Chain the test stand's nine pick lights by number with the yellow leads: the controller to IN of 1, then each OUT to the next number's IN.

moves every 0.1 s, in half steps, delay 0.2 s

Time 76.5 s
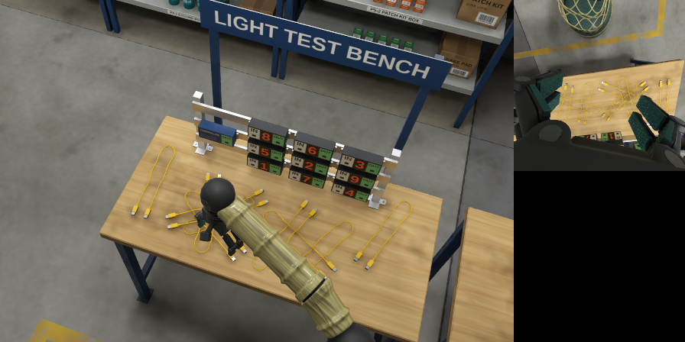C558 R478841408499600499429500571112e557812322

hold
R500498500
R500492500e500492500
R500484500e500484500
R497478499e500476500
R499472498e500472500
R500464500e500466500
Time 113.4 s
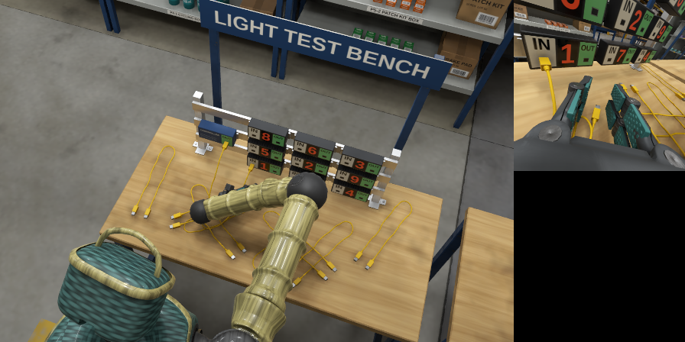C558 R507927490583531547549500413036e539824432

R507510501500502500500
R504506500
hold
hold
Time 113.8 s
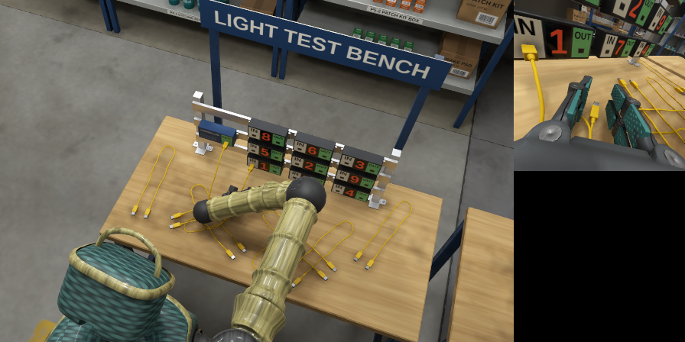C558 R510931490584532544546500411036e539826432

hold
hold
R500518496502502499489
R501536493
R499536494
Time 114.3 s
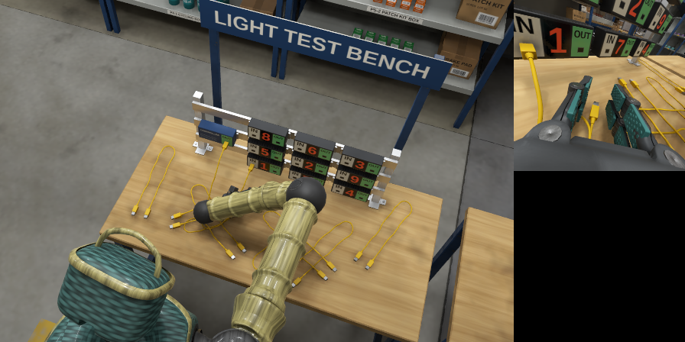C558 R510932489584531544546500411034e538827432

R499524498
R499516498
R500508500
R498504501
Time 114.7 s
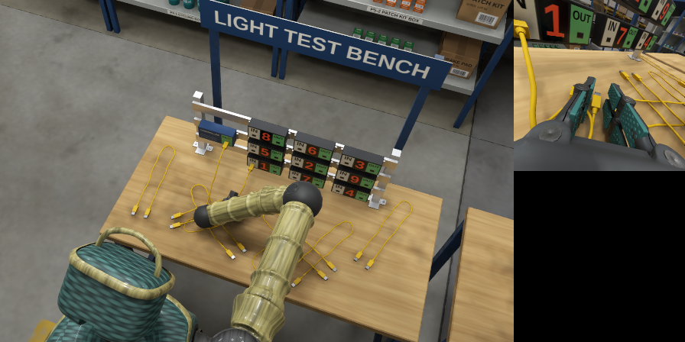C558 R510938489585531543545500411025e537832432

hold
R500504500499500498500
hold
hold
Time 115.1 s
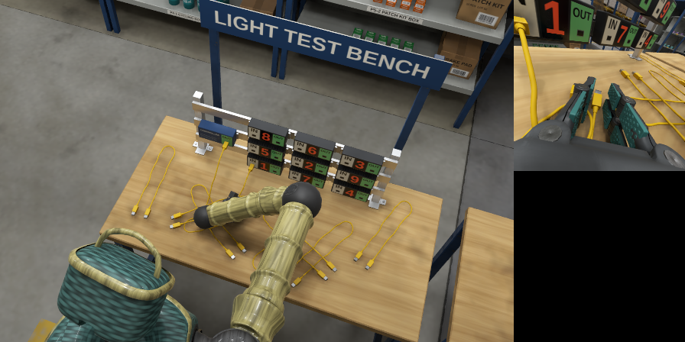C558 R510939489585530543545500411025e536832432

R500504500498500501475
hold
hold
hold
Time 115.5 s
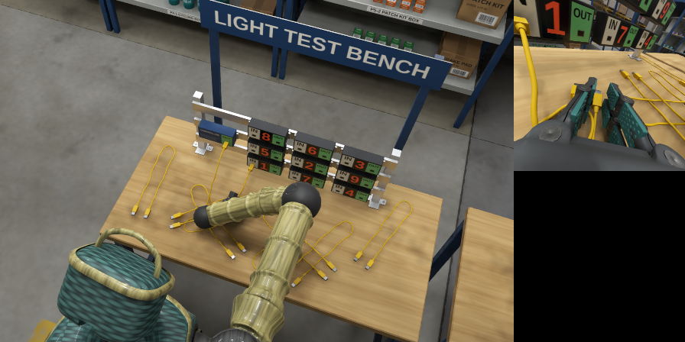C558 R510939489585531543545500411016e536832432

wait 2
R502476499
R505448497500496500500
R519424497501486502500
R534416492501472502500
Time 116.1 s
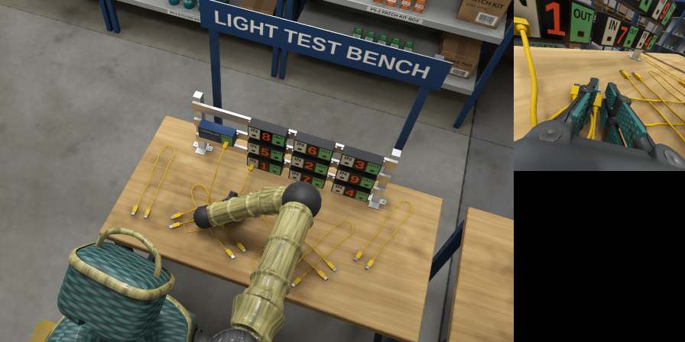C558 R510935489584531544546500411015e539828432

R547406491499462503500
R554402490499458503500e588378452
R558404490499452503500e595376435
R561412491499448503500e604384415
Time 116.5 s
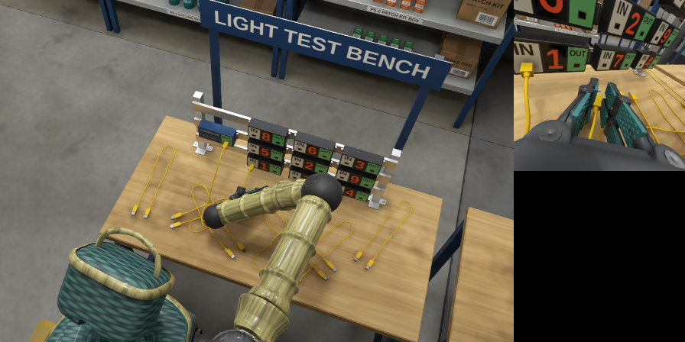C558 R518916487571533562565501424015e556804424

R561422491499448503500e600396406
R559440492499452503500e591418401
R548458515499466503500
R536480535498480501500
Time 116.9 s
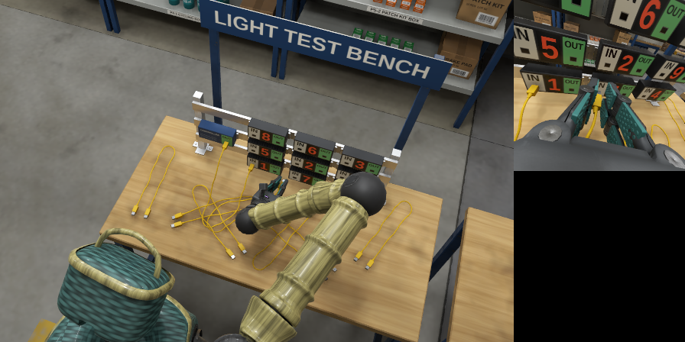C558 R531898485542535584589503454015e578781404

R523492540
R513496534500498500500
R507498521
R506498512
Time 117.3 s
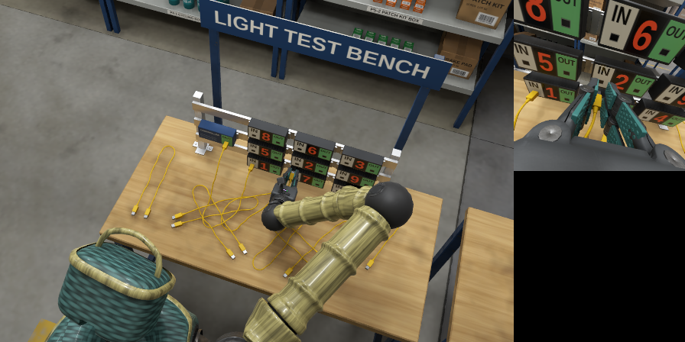C558 R538894492531536588594504466015e582778399

hold
R499500503
hold
hold
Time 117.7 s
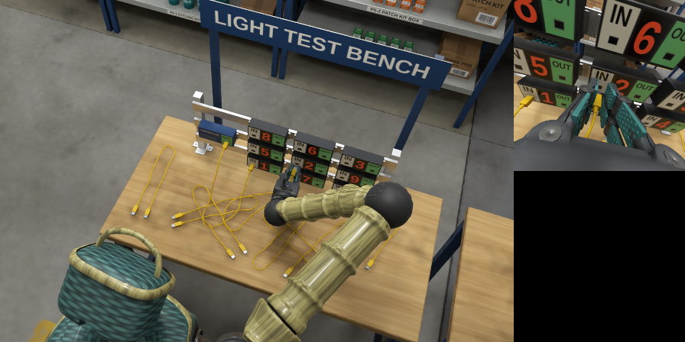C558 R540894494530536588594504466015e582778399

R500498500
hold
hold
hold
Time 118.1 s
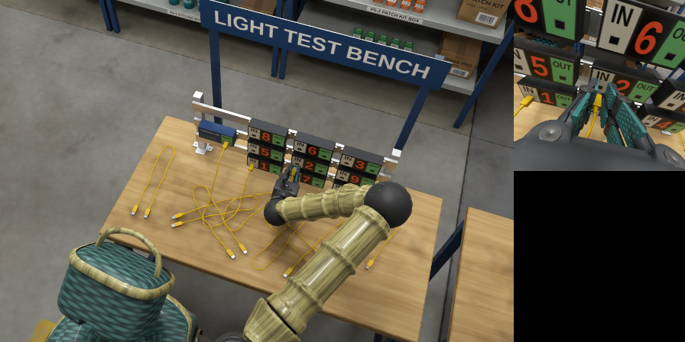C558 R540894494530536588594504466015e582778399

R499500503
R501500506499502498500
R502498508499504498500
R503498510499504498500
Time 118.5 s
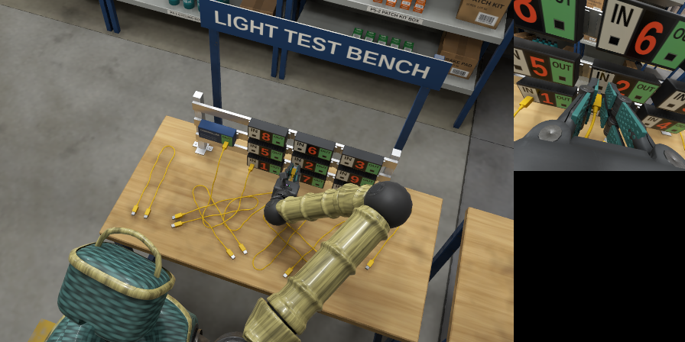C558 R540894495531536588594503466015e581778400

R503498510499502498500
R503498510
R503500510
R503500510
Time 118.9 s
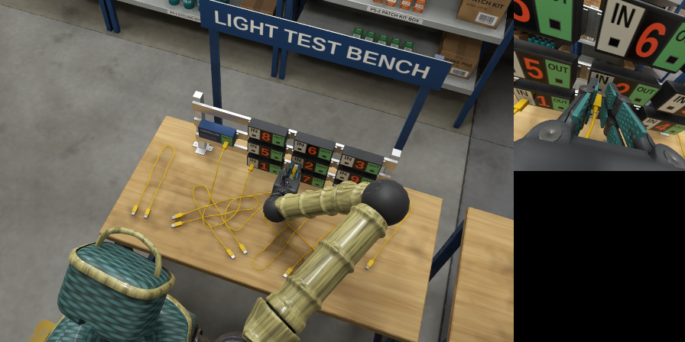C558 R541894497533536587593502464015e580778401

R503500510
R503498510
R502498512
R504500516
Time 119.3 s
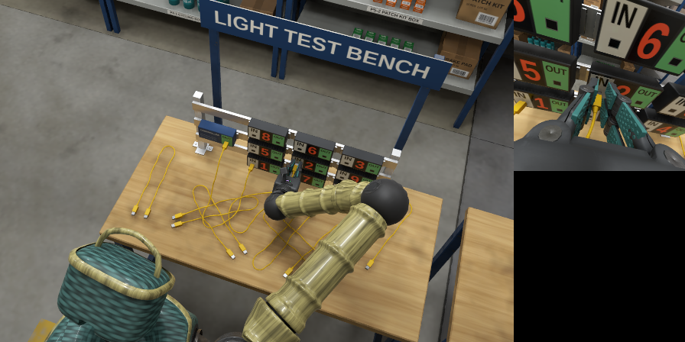C558 R541894499533537587593502464015e580778401

R506500520502500499500
R508500520
R508498520e489502510
R508498525e491500509
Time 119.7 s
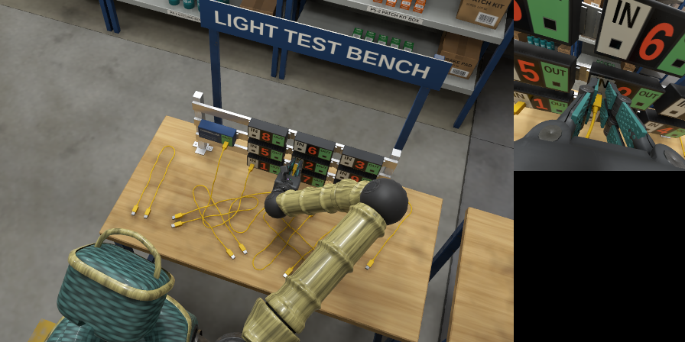C558 R541894500533538587593502464015e579778401

R510498528
R511498530
hold
R508498520
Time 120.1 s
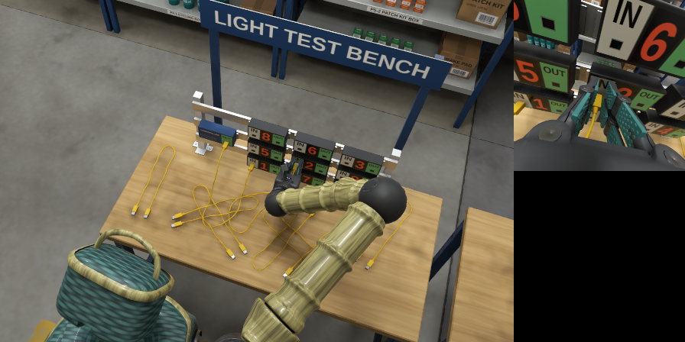C558 R542894501533539586593502464015e578777402

R505498513
R503498510
R502498504
R500496500
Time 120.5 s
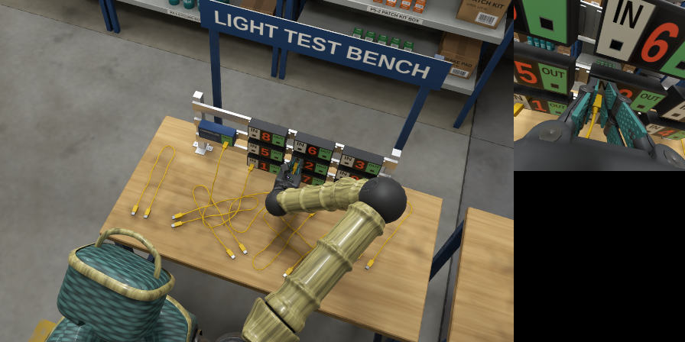C558 R542894501533538587593502464015e578777402

R499496498
hold
hold
R499496498502500499521
hold
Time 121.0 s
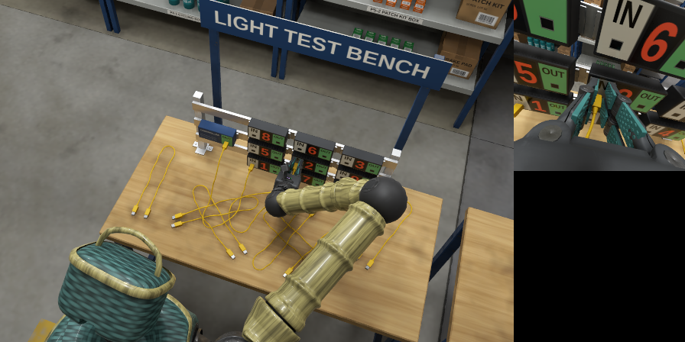C558 R542894501533537587593502464015e579778402

R498498496
hold
hold
R497500499
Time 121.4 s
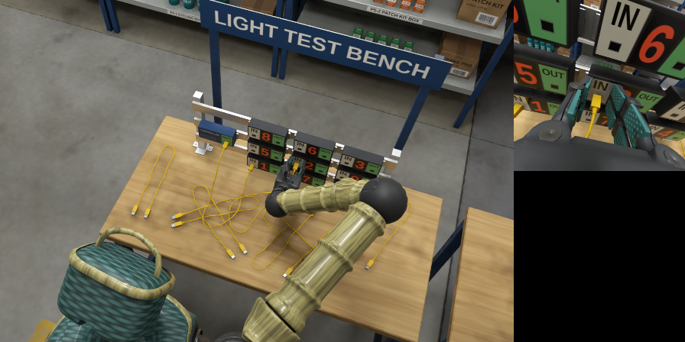C558 R542894501533536587593502464036e579778402

R494498489
R489494474
R483490455500502500500
R475486439500504500500e503488492
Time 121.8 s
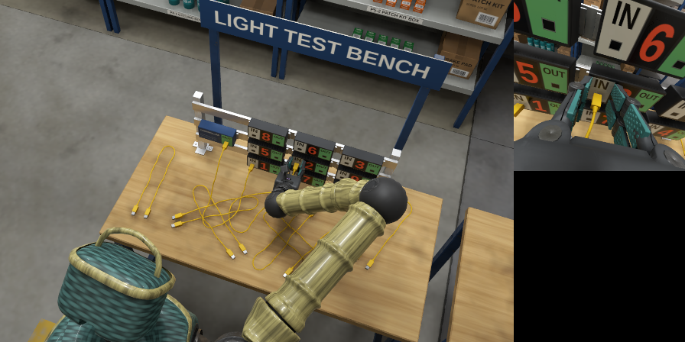C558 R541894499533536587593502464036e580777401

R461498433500514500500
R442522435500532500500
R430550446499550498500
R425572464499560498500
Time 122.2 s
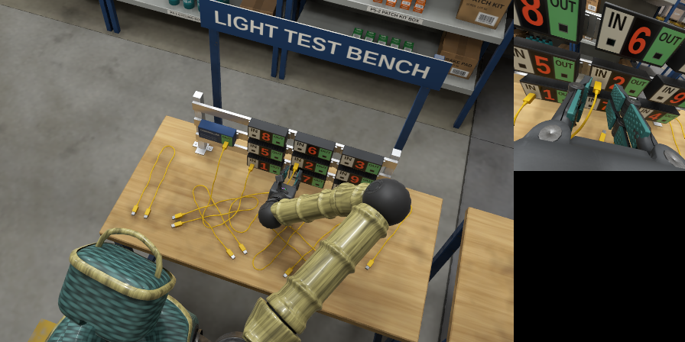C558 R535893486540536584590502457036e577779405

R435582491499562498500e397614596
R457586529499556498500e404610576
R474582558500546500500e417600557
R486574568498538501500
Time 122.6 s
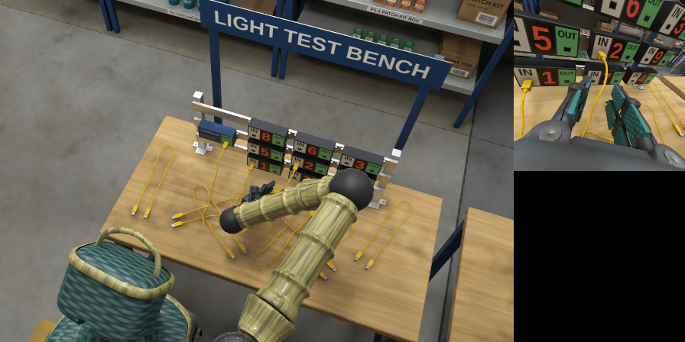C558 R521908481572536560564501423036e556802424

R492562563498532501500
R493550556500526500500
R494542546500518500500
R498530535500512500500
